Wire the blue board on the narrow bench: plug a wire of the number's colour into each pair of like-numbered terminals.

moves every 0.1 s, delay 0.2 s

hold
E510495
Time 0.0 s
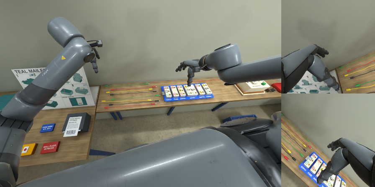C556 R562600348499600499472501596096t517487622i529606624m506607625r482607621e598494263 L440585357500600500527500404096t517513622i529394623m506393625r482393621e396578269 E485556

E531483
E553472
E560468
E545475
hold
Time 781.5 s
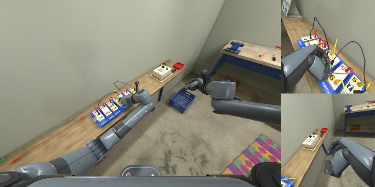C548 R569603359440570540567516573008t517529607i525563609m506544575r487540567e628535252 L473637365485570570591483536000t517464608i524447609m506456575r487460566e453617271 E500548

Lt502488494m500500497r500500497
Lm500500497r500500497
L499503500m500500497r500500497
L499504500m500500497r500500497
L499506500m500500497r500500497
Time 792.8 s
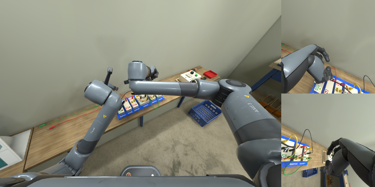C548 R521596363552585508508486599008t517529607i525563609m506544575r487540567e581565310 L461596349540569560590484459007t517470607i525437609m506456575r487460567e429622255 E500548

B500500580
B500500576
B500500571
B500500565
B500500557
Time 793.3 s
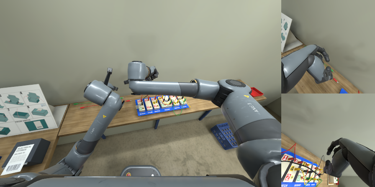C548 R521596362553585508508486599008t517529607i525563609m506544575r487540567e581565310 L461596349540569560590484458007t517470607i525437609m506456575r487460567e430622255 E500548

L501500500 B500500548
B500500538
R502500500 L502499500 B500500527
B500500515
R503500500 L502500501
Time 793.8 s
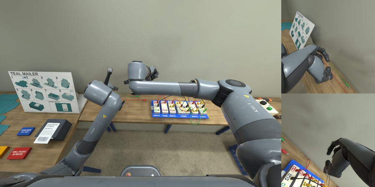C548 R521596362553585508508486599008t517529607i525563609m506544575r487540567e581565310 L461596349540569560590484458007t517470607i525437609m506456575r487460567e430622255 E500548

hold
hold
hold
hold
R499507501t500499500i500501500 L497501503t500502500i500498500
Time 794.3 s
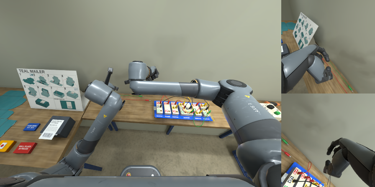C548 R521596363552585508508486599008t517529607i525563609m506544575r487540567e581565310 L461596349540569560590484458007t517470607i525437609m506456575r487460567e430622255 E500548

R498516502t500498500i500502500 L494501507
R497528504500499500500 L490502511t500501500i500499500
R496536506 L487504514
R495546507500499500500 L484505518
R494550507500499500500e492516498 L482505520
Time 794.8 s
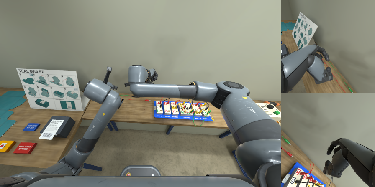C548 R520603364552585508507486599010t517528607i526565609m506544575r487540567e581567310 L459596352540569560590484458009t517472607i526436609m506456575r487460567e429621256 E500548

R495548507500498500500e491514498 L483504519
R496541507e492513498 L486503516
R496531504 L489502511
R498521502 L492502508
R499510501
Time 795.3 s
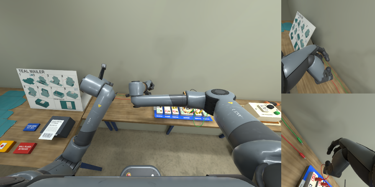C548 R518627367553585508506487599011t517528607i526565609m506544575r487540567e576576308 L450599361540569560590484458008t517471607i526436609m506456575r487460567e427620258 E500548

hold
hold
L500500500499500499500
hold
L500500500500500500500
